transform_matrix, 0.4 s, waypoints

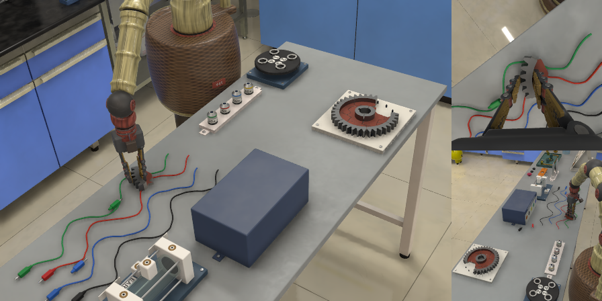R 533 -520 33, 0 0 -100, 17 98 0, 30. Base. Camera 2020 -985 1304, -69 37 -62, 52 85 -7
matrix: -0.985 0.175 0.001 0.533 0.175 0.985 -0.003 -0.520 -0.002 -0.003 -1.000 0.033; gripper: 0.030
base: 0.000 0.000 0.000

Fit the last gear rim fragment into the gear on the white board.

matrix: -0.987 0.162 0.001 0.536 0.162 0.987 -0.003 -0.509 -0.002 -0.003 -1.000 0.077; gripper: 0.025
